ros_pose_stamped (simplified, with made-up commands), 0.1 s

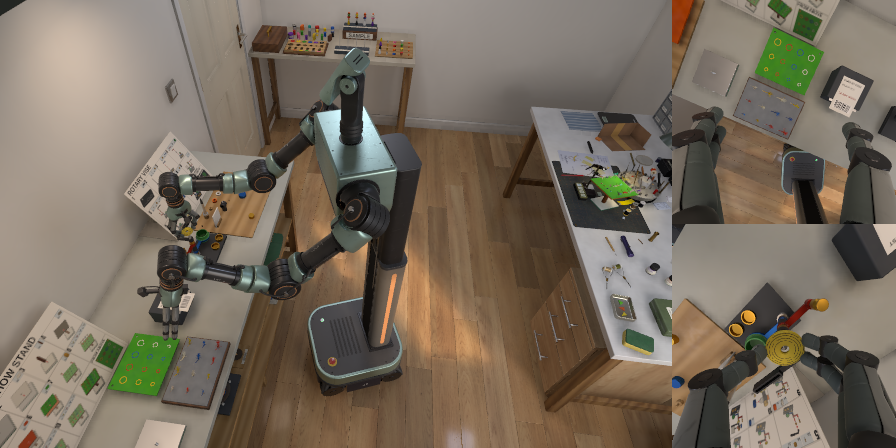R 646 -204 192, 2 0 -100, 88 48 2, 36, tips 0 -27 145, 12 27 146, -12 26 146. L 655 238 323, 29 0 -96, 0 -100 0, 126, tips 0 75 145, 12 -74 147, -12 -74 147. Base. Camera 324 923 1384, -16 -64 -75, -97 24 0
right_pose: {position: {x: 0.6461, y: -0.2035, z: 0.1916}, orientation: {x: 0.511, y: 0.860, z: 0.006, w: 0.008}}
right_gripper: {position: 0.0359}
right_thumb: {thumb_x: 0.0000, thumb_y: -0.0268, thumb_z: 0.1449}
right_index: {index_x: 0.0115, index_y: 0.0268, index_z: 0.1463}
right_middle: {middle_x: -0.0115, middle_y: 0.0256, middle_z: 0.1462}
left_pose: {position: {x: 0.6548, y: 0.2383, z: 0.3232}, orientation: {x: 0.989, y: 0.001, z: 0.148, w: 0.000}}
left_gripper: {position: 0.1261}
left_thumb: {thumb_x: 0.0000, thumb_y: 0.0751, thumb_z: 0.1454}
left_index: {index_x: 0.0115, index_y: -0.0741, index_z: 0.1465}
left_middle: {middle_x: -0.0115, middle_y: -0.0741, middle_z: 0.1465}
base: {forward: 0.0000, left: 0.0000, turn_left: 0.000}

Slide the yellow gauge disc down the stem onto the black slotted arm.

right_pose: {position: {x: 0.6460, y: -0.2061, z: 0.1854}, orientation: {x: 0.511, y: 0.860, z: 0.006, w: 0.008}}
right_gripper: {position: 0.0212}
right_thumb: {thumb_x: 0.0000, thumb_y: -0.0167, thumb_z: 0.1428}
right_index: {index_x: 0.0115, index_y: 0.0173, index_z: 0.1442}
right_middle: {middle_x: -0.0115, middle_y: 0.0177, middle_z: 0.1442}
left_pose: {position: {x: 0.6546, y: 0.2380, z: 0.3235}, orientation: {x: 0.989, y: 0.000, z: 0.149, w: 0.000}}
base: {forward: 0.0001, left: 0.0001, turn_left: 0.000}
